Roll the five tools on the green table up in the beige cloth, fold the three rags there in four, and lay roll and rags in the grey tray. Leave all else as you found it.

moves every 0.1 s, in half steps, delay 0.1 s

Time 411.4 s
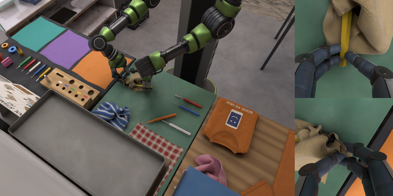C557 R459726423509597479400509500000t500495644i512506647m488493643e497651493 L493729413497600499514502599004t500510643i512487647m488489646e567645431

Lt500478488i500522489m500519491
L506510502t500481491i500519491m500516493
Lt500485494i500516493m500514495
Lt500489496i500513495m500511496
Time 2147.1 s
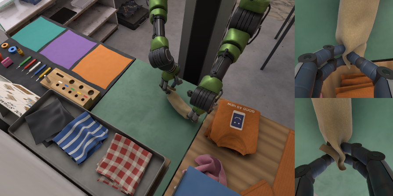C557 R519720399493598483416485447001t500484644i512502646m488503645e508639483 L546720361479598500574515566000t500513643i512495644m488499646e589635419

hold
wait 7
R498494499499500502500 L499494502499500502500
R497488498498500503500 L496488499498500503500
R495484496496500505500 L497484498496500505500
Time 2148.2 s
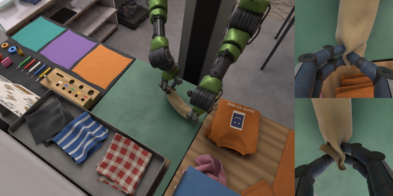C557 R519720399493598483416485448001t500484644i512502646m488503645e508639483 L546720361479598500574516566000t500513643i512495644m488499646e589635419

R496484499496500505500 L497484498496500505500
R494486498496500505500 L496486499496500505500
R494486498496500505500 L494486498496500505500
R495484496496500505500 L494486498496500505500
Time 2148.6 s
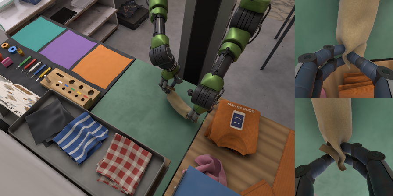C557 R518717399490598481417481448001t500485644i512502646m488503646e508639484 L545717360476597498573519565000t500513643i512495644m488499646e590636421

R495484496496500505500 L495484496496500505500
R495484496496500505500 L497484498496498505500
R495486496496498505500 L496484499496498505500
R494486498496498505500 L496484499496500505500
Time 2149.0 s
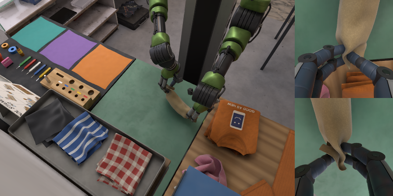C557 R517714398487597478417478448001t500485644i512502646m488503646e508639485 L544714359474596495572523565000t500513643i512495644m488499646e591636422

R496486499496498505500 L496486499496500505500
hold
hold
R499498502 L500496500
